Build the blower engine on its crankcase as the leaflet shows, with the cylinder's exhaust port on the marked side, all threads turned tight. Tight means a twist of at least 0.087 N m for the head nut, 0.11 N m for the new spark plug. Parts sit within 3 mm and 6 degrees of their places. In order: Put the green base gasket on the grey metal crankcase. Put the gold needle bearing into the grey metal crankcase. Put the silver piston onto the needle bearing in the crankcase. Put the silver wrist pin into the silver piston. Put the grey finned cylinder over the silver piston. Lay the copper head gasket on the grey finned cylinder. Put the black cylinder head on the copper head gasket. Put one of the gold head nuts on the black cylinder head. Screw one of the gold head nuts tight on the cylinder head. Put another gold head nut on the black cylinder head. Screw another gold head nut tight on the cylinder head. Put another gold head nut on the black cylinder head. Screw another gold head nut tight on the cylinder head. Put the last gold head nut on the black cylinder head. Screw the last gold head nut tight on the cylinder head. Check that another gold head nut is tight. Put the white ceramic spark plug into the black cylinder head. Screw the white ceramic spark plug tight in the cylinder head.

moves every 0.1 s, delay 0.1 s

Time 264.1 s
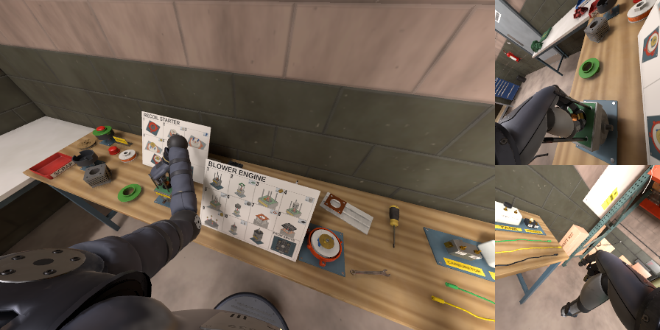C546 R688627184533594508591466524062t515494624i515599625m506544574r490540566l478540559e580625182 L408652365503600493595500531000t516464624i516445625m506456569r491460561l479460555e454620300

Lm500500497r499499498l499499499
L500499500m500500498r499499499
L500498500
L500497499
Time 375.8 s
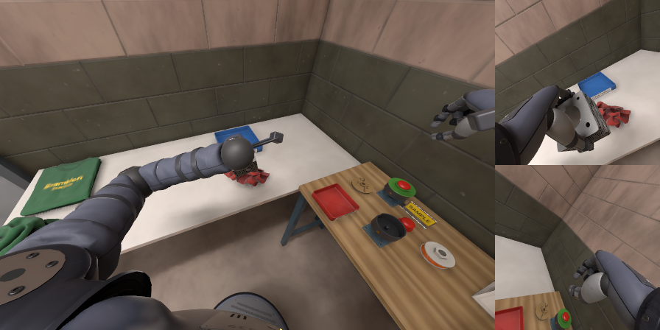C546 R606555328514587548523450584006t515532625i516562625m506544574r490540566l478539560e637570228 L496602356514595530535523409088t515504624i521397625m504405626r488405622l472402606e427594321

B500500583
Li500516503l500501500 B500500582
B500500580
B500500578
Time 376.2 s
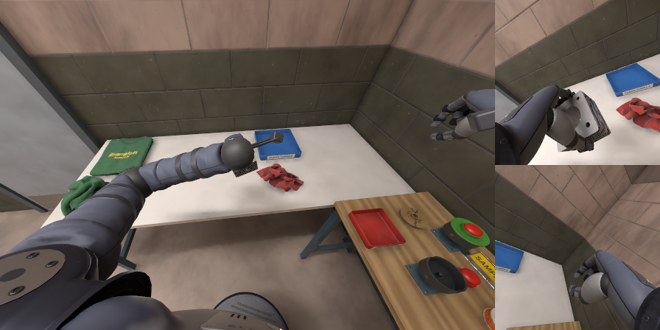C546 R606555328514587548523450584006t515532625i516562625m506544574r490540566l478539560e637570228 L496602356514595530535523409087t515504624i521399626m504405626r488405622l472402606e427594321

B500500576
B500500573
B500500569
B500500565
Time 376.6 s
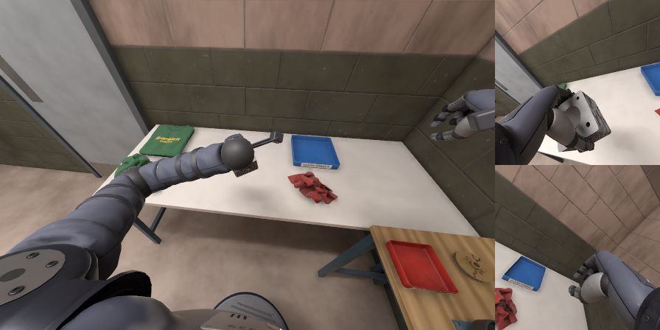C546 R606555328514587548523450584006t515532625i516562625m506544574r490540566l478539560e637570229 L496602356514595530535523409086t516504624i521401626m504405626r488405622l472403606e427594321

B500500560
B500500556
R501500498 B500500551
Lt498466501i500511503r500506501 B500500547
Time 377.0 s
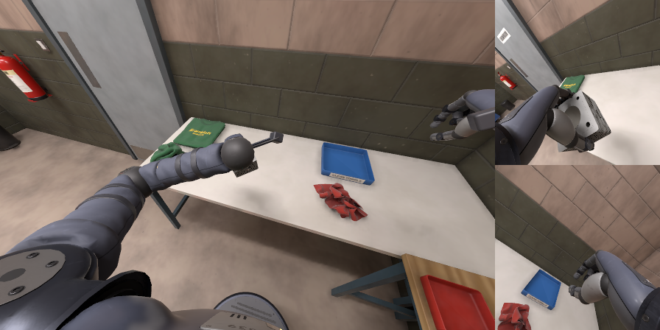C546 R606555328514587548523450584006t515532625i516562625m506544574r490540566l478539560e637570230 L496602356514595530535523409086t516504624i521401626m504405626r488405622l472403606e426594320

L501498499 B500500541
B500500535
Lt498467501i500515503r500507501l500499500 B500500529
B500500524
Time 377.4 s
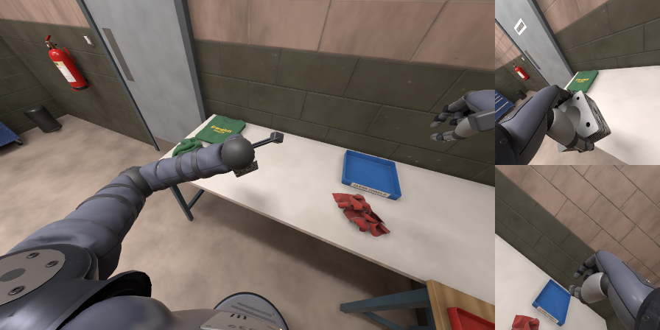C546 R606555328514587548523450584006t515532625i516562625m506544574r490540566l478539560e637570231 L496602356514595530535523409088t516504624i521397625m504406626r487406622l472403606e425594320

R501499498 B500500518
R501499498 L501498498l500499499 B500500511
hold
B498500501
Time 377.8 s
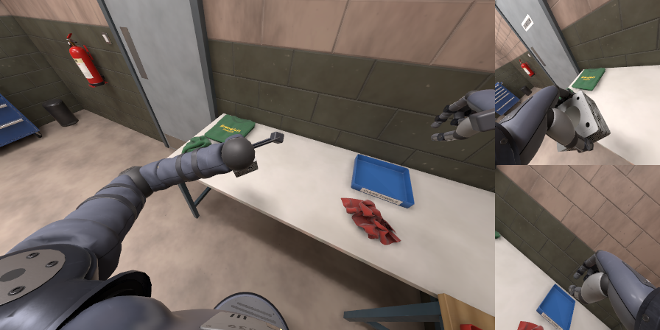C546 R606555328514587548523450584006t515532625i516562625m506544574r490540566l478539560e637570232 L497602355514595530535523409086t514504624i521400626m504405626r487405623l472401605e425594319

Li500512502r501507500l500502501 B493500500
L500497499 B487500500
B481500499
B475500499
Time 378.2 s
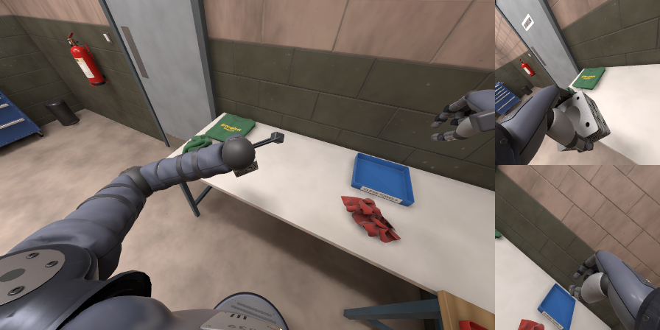C546 R606555328513587548523450584006t515532625i516562625m506544574r490540566l478539560e637570232 L496602355513595529535523409085t514504624i521401626m504405626r488405622l472402605e424594319

B470500499
R500499497 B465500500
B460500500
B455500500
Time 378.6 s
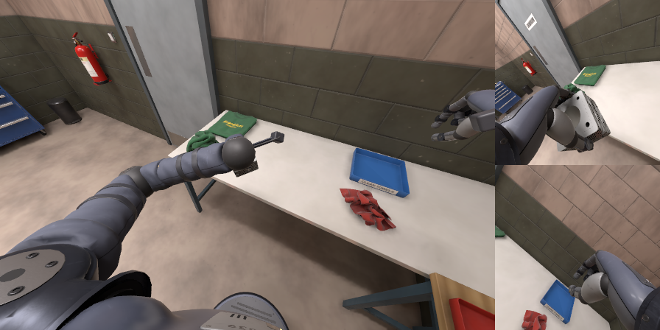C546 R606555328514587548523450584006t515532625i516562625m506544574r490540566l478539560e637570234 L497602355514595530535523409085t514504624i521401626m504405626r488405622l472402605e425593321

B451500500
B446500499
B442500499
Lt501468501i500510502m500513499r500508501l500502501 B439500499
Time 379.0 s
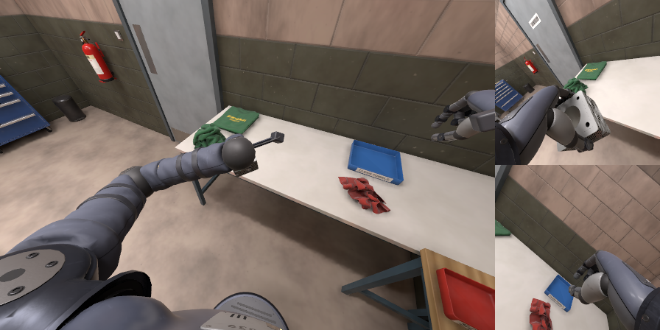C546 R606555328514587548523450584006t515532625i516562625m506544574r490540566l478539560e638570235 L497602355514595530535523409085t514504624i521401626m504405626r488405622l472402605e425594322

B437500500
B434500500
B431500500
B429500499
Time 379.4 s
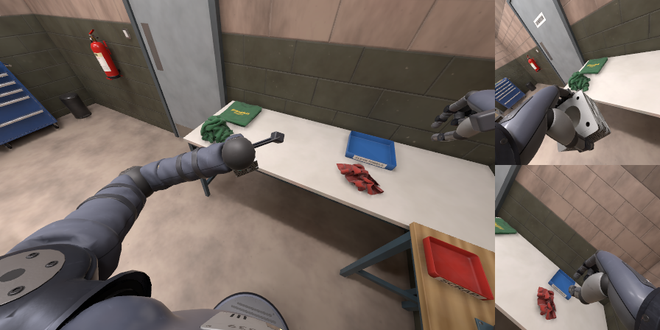C546 R606555328514587548523450584006t515532625i516562625m506544574r490540566l478539560e638570235 L497602355514595530535523409085t515504624i521401626m504405626r487405623l472403606e425594322

B429500499
B428500499
B427500499
B427500500
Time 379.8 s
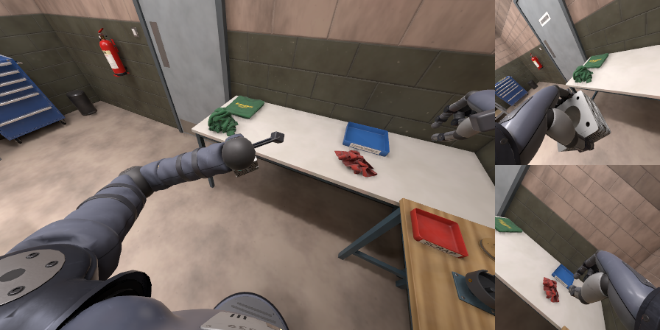C546 R606555328514587548523450584006t515532625i516562625m506544574r490540566l478539560e638570236 L497602356514595530535524409085t515504624i521401626m504405626r487405623l472403606e425594323

B428500500
B429500500
B431500499
B433500499
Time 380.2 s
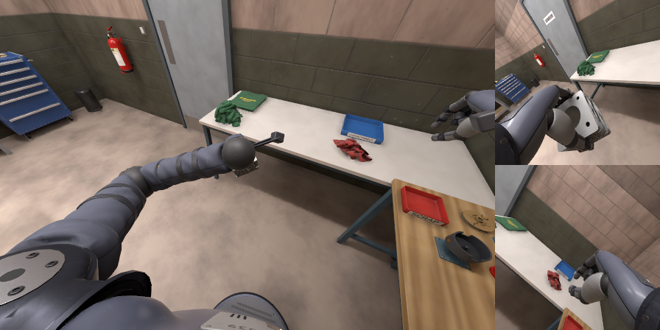C546 R606555328514587548523450583006t515532625i516562625m506544574r490540566l478539560e638570236 L497602356514594530535524409085t515504624i521401626m504405626r487405623l472403606e426594323

Lt498468501r501507500 B436500499
B438500500
B441500500
B445500499
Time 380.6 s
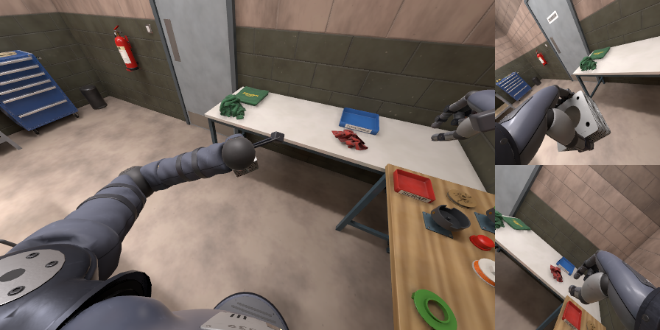C546 R606555328514587548523450583006t515532625i516562625m506544574r490540566l478539560e638570235 L497602356514595530535524409085t515504624i521401626m504405626r488405622l472403606e425594323

B449500499
B454500500
B458500500
B463500500
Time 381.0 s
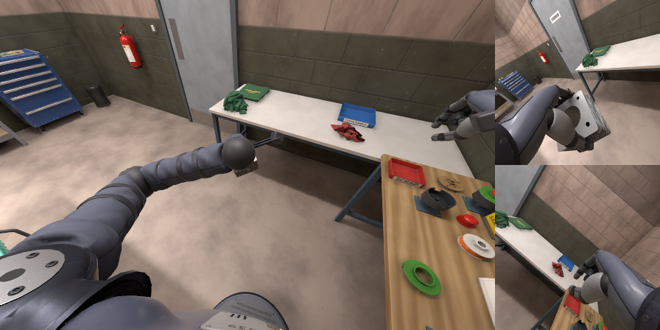C546 R606555328514587548523450583006t515532625i516562625m506544574r490540566l478539560e638570235 L497602356514594530535524409085t515504624i521401626m504405626r488405622l472403606e425594322

B468500500
B474500500
B479500500
B485500500
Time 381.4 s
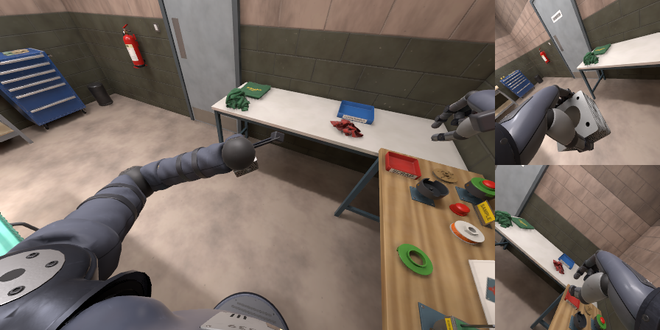C546 R606555328514587548523450583006t515532625i516562625m506544574r490540566l478539560e637570234 L497602356514594530535524409085t515504624i521401626m504405626r488405622l472403606e425594321

B491500500
B497500499
B500500496
B500500489
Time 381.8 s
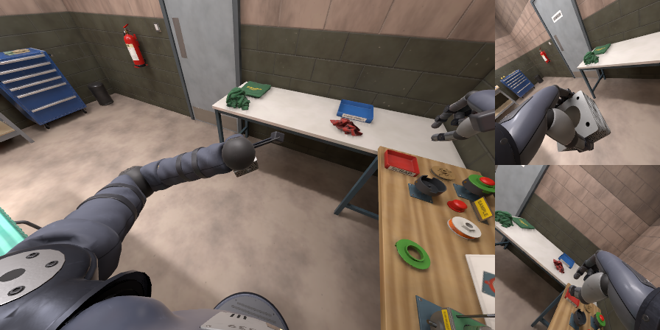C546 R606555328514587548523450583006t515532625i516562625m506544574r490540566l478539560e637570233 L497602356514594530535524409085t515504624i521401626m504405626r488405622l472403606e424594319

B500500481
B500500473
R501499496 L501497497i501509502l499502501 B500500465
L502498498 B500500458
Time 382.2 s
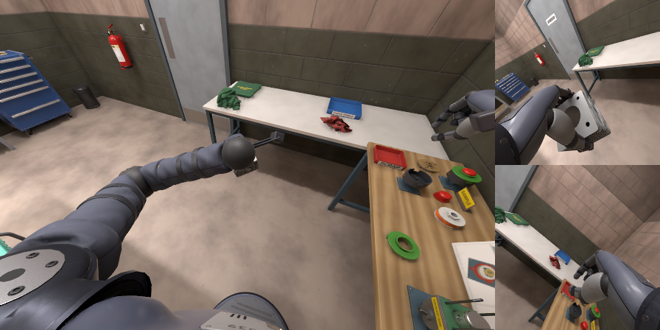C546 R606555328514587548523450584006t515532625i516562625m506544574r490540566l478539560e637570234 L497602356514595530535523409085t515504624i521401626m504405626r488405622l472403606e423594318

R501500499 B500500452
Lr500508501l500499500 B500500446
B500500440
R501499498 Ll501502501 B500500435
